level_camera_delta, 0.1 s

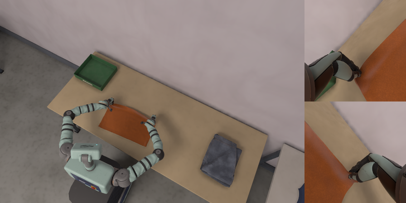R 41 1879 728, 3 100 7, 39 -7 92, 0, tips 12 32 105, 18 40 105, 3 40 107. L -352 1882 897, 2 100 7, -39 7 -92, 0, tips 10 -34 104, 17 -34 102, 2 -42 108. Base. Camera 2741, 2 90 44, 100 -2 0

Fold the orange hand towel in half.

R491486481504500498500t504533483i497479489m502487492 L491485480503500498501t506472485i499513492m503516491 B500500500
